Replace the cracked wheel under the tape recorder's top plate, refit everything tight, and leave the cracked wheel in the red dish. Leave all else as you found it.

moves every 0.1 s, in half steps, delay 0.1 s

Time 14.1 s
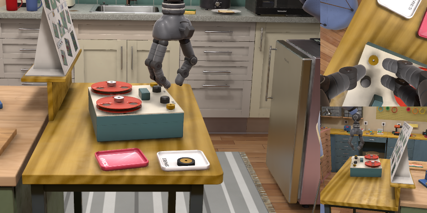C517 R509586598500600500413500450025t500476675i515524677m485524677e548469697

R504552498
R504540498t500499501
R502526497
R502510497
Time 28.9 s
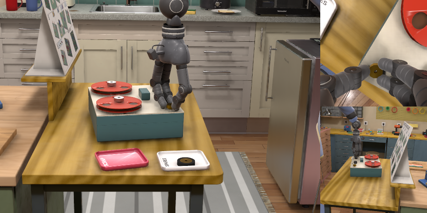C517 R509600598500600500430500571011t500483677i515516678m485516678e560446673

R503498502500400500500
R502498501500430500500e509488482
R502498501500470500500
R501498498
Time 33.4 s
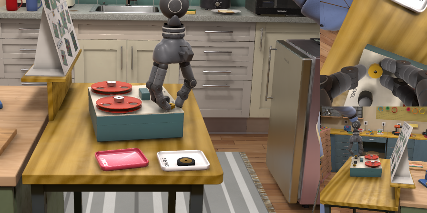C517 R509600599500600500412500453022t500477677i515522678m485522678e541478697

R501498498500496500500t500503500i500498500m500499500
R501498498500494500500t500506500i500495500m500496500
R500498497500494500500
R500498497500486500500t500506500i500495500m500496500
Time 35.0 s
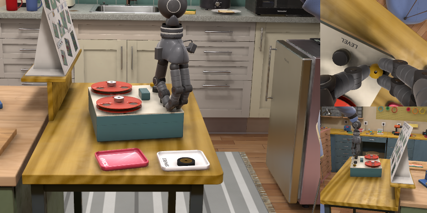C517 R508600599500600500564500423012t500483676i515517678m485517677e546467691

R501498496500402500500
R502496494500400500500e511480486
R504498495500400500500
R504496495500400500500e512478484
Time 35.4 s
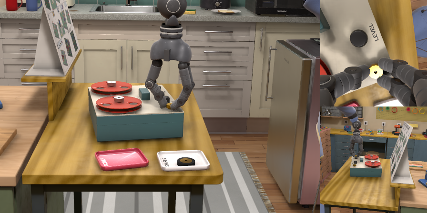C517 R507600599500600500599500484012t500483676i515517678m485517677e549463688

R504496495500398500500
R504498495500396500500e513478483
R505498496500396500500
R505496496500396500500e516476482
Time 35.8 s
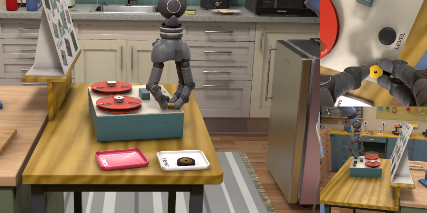C517 R508600598500600500584500555012t500483676i515517678m485517677e552458684

R504498498500396500500
R506498499500396500500e516478479
R506496499498396499500
R506496499500396500500e516478479
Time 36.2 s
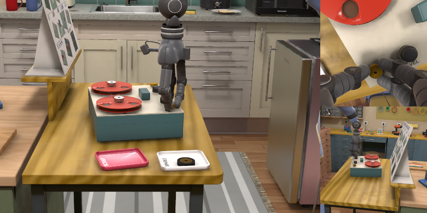C517 R508600598500600500524500597012t500482676i515517678m485517677e555453679

R506498499500396500500e517476475
R506498499500396500500
R504496501500396500500e515480477
R503498502500396500500
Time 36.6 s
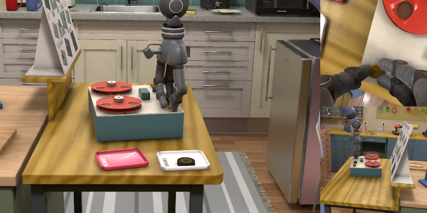C517 R509600598500600500451500587012t500483676i515517678m485517677e559448674

R503498502500396500500e518480473
R503498502500402500500
R502496501500434500500
hold
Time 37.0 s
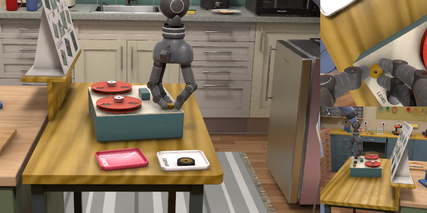C517 R509600598500600500405500531011t500483676i515517678m485517677e563443668

hold
R501498498
R501498498500500500500
hold
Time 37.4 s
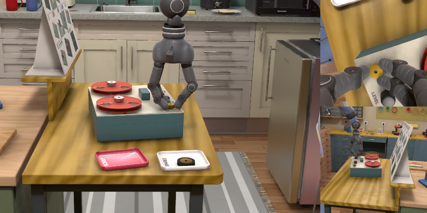C517 R509600598500600500402500519011t500483676i515517678m485516677e564443668

hold
hold
R501498498500504500500t500508498m500496499
R501498498500508500500t500504499i500497499m500498499
R501498498500510500500t500499500i500501500m500501500
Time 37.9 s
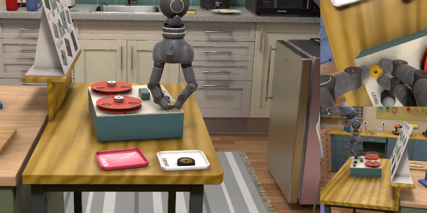C517 R509600598500600500402500520012t500483677i515517678m485517677e563443668

R502498497500516500500t500498500i500502500m500502500
R501498496502548501500t500497500i500503500m500503500
R501496496503582500500t500497500i500504500m500503500e484518518
R501496496501600498500
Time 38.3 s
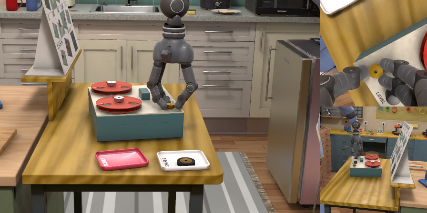C517 R509600598500600500410500543017t500480677i515519678m485519678e562444670

R501496496500604500500m500501500e478524529
R500498497500604500500t500498500
R498498496502604501500m500501500e480524523
R500500497502604501500
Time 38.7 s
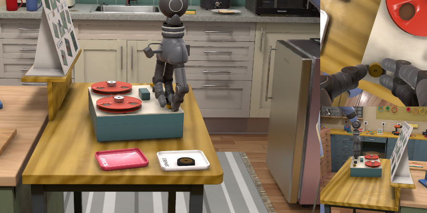C517 R509600598501600499463501593021t500477677i515522678m485521678e559448675

R500498497502604501500e482524524
R500498497500604500500
R498498499500604500500e482524524
R498498499500604500500
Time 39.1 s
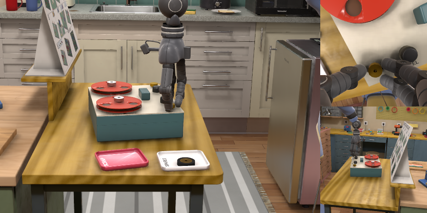C517 R508600598500600500537500593023t500477677i515522678m485522678e555453680

R500498497502602501500
R500498500502604501500e483526519
R500498500500604500500
R500498500500602500500e485524519
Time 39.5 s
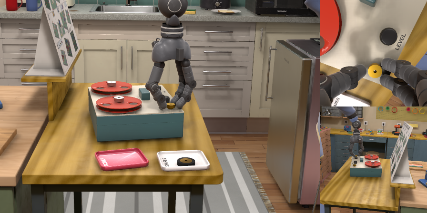C517 R508600598500600500591500542023t500477677i515522678m485522678e552458685

R500498500500600500500
R503498500502600501500e486524515
R503498500500600500500
R503498500501600498500e486524515
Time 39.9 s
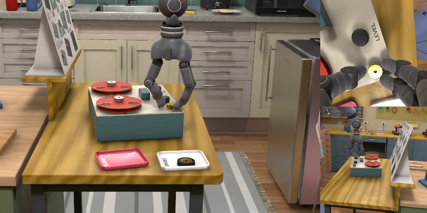C517 R508600599499600500596501471023t500477677i515522678m485522678e549463689

R503498500501600498500
R504498498502598501500e486522512
R504500498502598501500
R504498498500598500500e487522513
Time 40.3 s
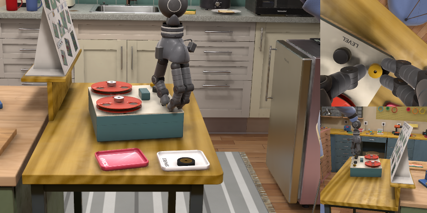C517 R508600599500600500553500415023t500477677i515522678m485522678e546468692

R503498500500600500500
R504498498500600500500e489524514
R504500498500600500500
R504498495500598500500e489524511
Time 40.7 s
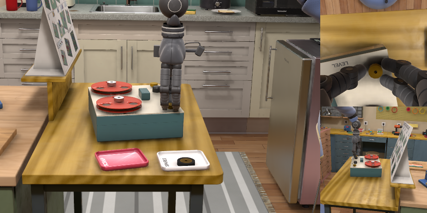C517 R509600599500600500483500401023t500477677i515522678m485522678e544472695

R504498495500598500500
R504500495500598500500e487522507
R502500497500594500500
R504498498502564501500
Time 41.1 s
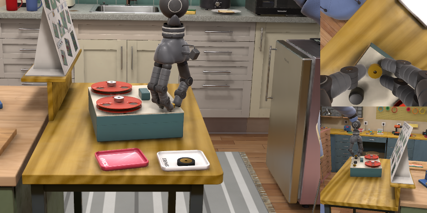C517 R509600599500600500423500436023t500477677i515522678m485522678e542477697

hold
R502496497500504500500
hold
Rt500504500i500497500m500498501
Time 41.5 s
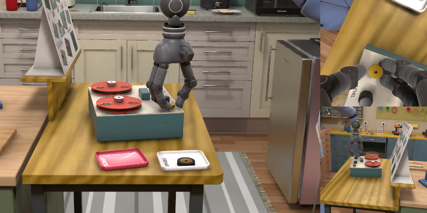C517 R509600599500600500412500453023t500477677i515522678m485522678e541479698

R500498497500498500500t500506500i500495500m500496501
R500498497500494500500m500496500
R502498497500492500500t500506500i500495500m500494500
R502498497500488500500t500500499i500495500m500494500
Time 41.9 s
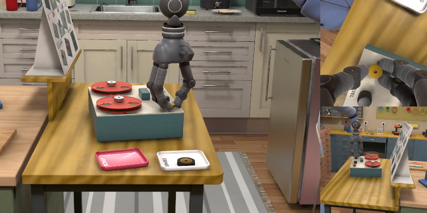C517 R509600599500600500413500450015t500481677i515518678m485518678e541479698

R501498498500460500500t500502499i500499500m500499500e504492495
R500498500500426500500t500506498i500497499m500497498
R500498500500406500500t500510497i500496498m500496498e510482493
R500500500500400500500t500511496i500494497m500494497
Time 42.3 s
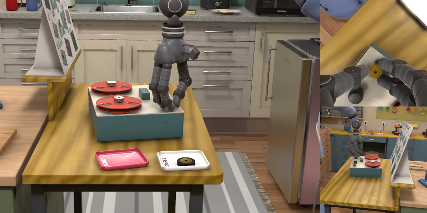C517 R509600599500600500437500422013t500482677i515517678m485517678e541477697

R500498497500400500500e511480489
R500498497500400500500i500494497
R500498497500400500500i500494498e509480489
R498498496500400500500
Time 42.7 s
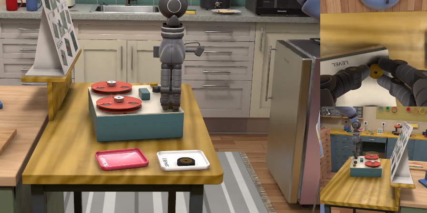C517 R508600599500600500504500400011t500483677i515516678m485517678e544472695

R500498497500402500500e510480487
R501498496500402500500
R501498496500400500500e513480487
R501498496500400500500
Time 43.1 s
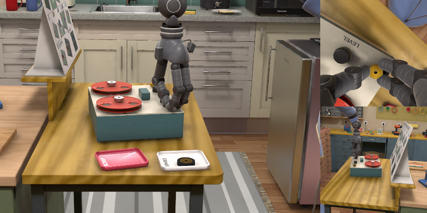C517 R508600599500600500569500428011t500483677i515517678m485517678e546468692

R502498494500402500500e511480489
R502498494500400500500
R502498494500400500500e511478486
R504498495500400500500
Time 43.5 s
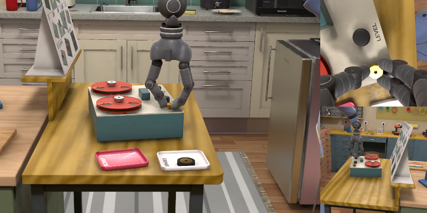C517 R507600599500600500600500491011t500483677i515517678m485517678e549463688

R504498495500398500500e514478485
R504498495500396500500
R505498496498396499500e513478483
R505498496498396499500
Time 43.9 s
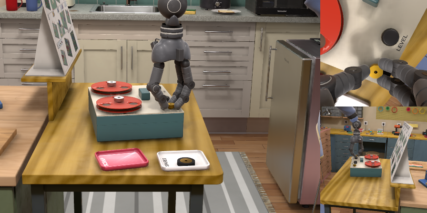C517 R508600598500600500579500561011t500483677i515517678m485517678e552458684

R505498496500396500500
R505498496500396500500e516480479
R506498499500396500500
R506498499500396500500e516478479
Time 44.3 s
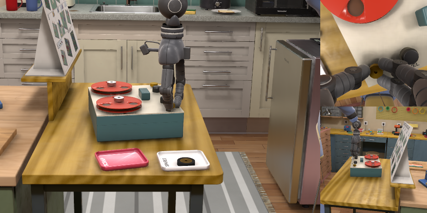C517 R508600598500600500516500599011t500483677i515517678m485517678e555453680

R506498499500396500500
R506498499500396500500e515478477
R504498501500396500500
R504498501500396500500e517480475
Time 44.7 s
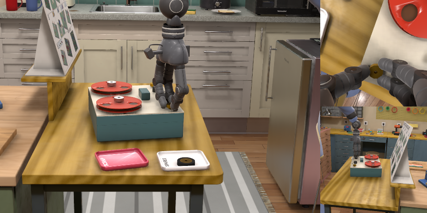C517 R509600598500600500444500583011t500483677i515517678m485517678e559448675

R503498500500396500500
R502496501500400500500e515480474
R502496501500430500500
R501494498500470500500
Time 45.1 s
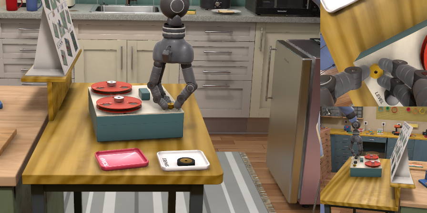C517 R509600598500600500403500525011t500483677i515517678m485517678e563444669

R501494498
R501492498
R501490498
R502488497
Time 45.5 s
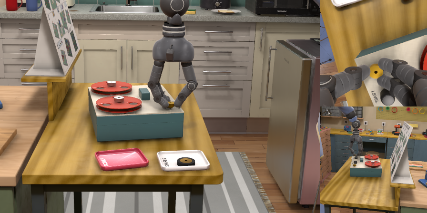C517 R509599598500600500402500519011t500483677i515517678m485517678e564442669

R502490497
hold
hold
R501478498500504500500
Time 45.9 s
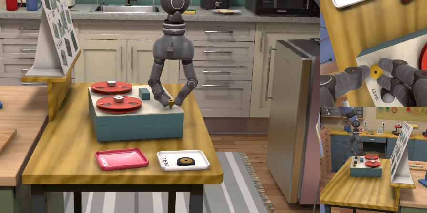C517 R509598598500600500402500519011t500483676i515517678m485517678e565442669

R500458500500516500500
R504450508500550500500e523490525
R507456518500582500500e506512558
R508468532500598500500e490532585
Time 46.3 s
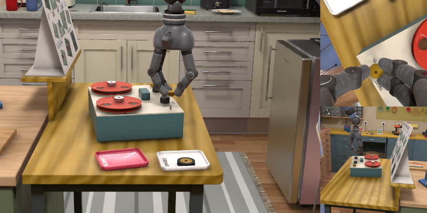C517 R509590600500600500410500543011t500483676i515517678m485517678e568440672

R509480544501600498500e491534584
R509490550501600498500e500526568
R511494549501602498500e507520560
R512494550502604501500
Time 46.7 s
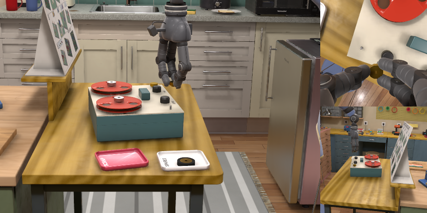C517 R511587610500600499461501592011t500483676i515517678m485517678e568445688

R512496550502604501500
R511498551503604500500t500508497i500493497e509524560
R510500553501604498500e513522555
R513500553501604498500e516520555
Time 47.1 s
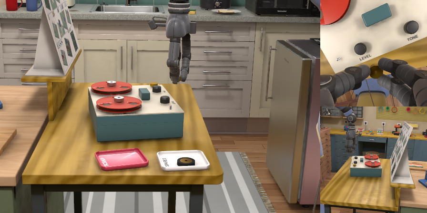C517 R513586621500600499535501594011t500483677i515516678m485517678e571450702

R514498551502602501500e517522556
R511496551502602501500e517522553
R511496551501604498500e518522552
R511498551501604498500e518522552
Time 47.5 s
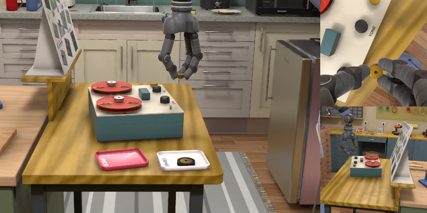C517 R515586632499600499589501545011t500483677i515516678m485517678e575454714

R511500551503604500500e521524551
R511498551503604500500e522524550
R511498551500604500500e525524549
R511502551500604500500e523526548
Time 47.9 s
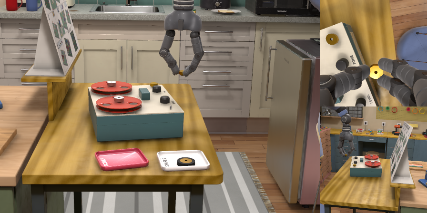C517 R517587644500600499596500472011t500483677i515516678m485517678e580458724

R512508550503602500500e517530546
R512520544503604500500e508534542
R508532536501600498500e502536537
R506554525501578498500e485542529
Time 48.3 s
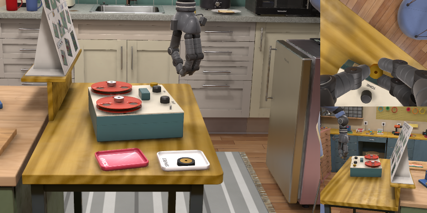C517 R519590654500600500551500414011t500483677i515516678m485517678e584464734

R505574516502550501500e472548524
R502586507502524501500e461548515
R503584500
R504574498e459560517
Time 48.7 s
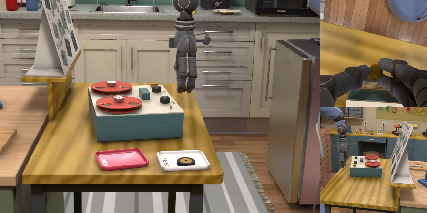C517 R519606658500600500521500402011t500483677i515516678m485517678e579473738

R504560498e466570527
R501542498e477556523
R501526498
R502510497
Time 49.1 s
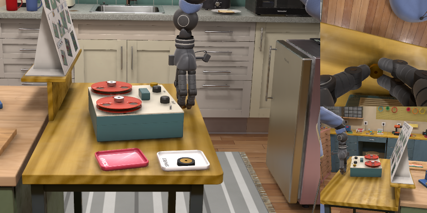C517 R519618658500600500521500402011t500483677i515516678m485517678e571484741

hold
hold
hold
hold
R500502497
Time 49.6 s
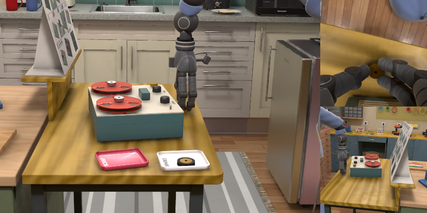C517 R520619658500600500521500402011t500483677i515516678m485517678e570485741

R500506497
R501508498
R501508498
R502498497
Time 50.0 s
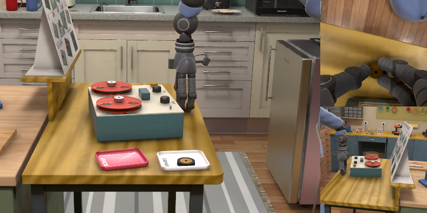C517 R519620658500600500521500402011t500483676i515517678m485517678e570486741

hold
hold
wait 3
R501496498t500505498i500495498m500495498
Rt500502500i500498500m500499500
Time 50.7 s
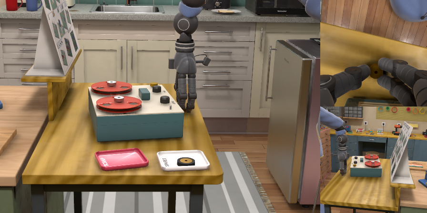C517 R520620658500600500521500402011t500483676i515517678m485517678e570486741

R501494498t500499500i500501500m500501500
R502490497t500498500i500502500m500503500
R502474497t500497500i500504500m500504500
R501452498t500495500i500505500m500505500
